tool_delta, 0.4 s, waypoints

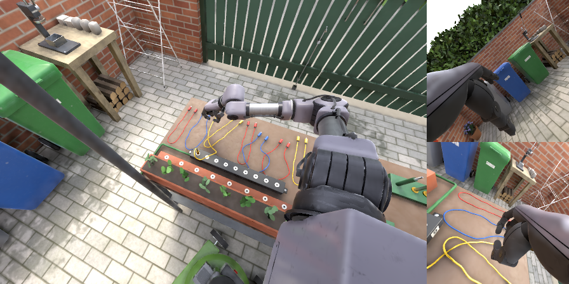R -7 678 516, 1 100 -10, -81 6 59, 5, tips 15 32 108, 22 61 109, 5 44 74, -11 40 66, -27 38 59. L -374 644 -237, -50 83 24, 66 54 -52, 96, tips 15 12 123, 26 -105 124, 5 -106 125, -16 -106 122, -40 -102 103. Base. Head -63 60. Camera 782, 0 87 50, 100 0 0

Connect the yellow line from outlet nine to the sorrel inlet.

R417517514482439499501t500500500i500501500m500500500r500501501l500500500 L500500500 B500500500 E500500
